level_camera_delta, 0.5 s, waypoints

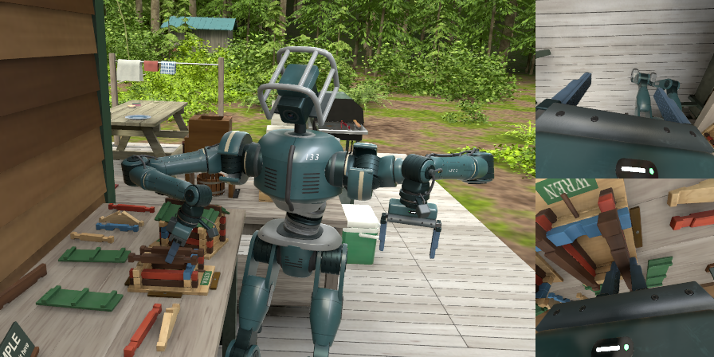R -261 613 1221, -39 92 1, -4 0 -100, 18. L 365 485 1048, 0 100 0, -96 0 28, 110. Base. Camera 722, 1 29 96, 100 -4 0

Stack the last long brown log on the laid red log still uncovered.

R504508504501500500482 L500500500 B500500500
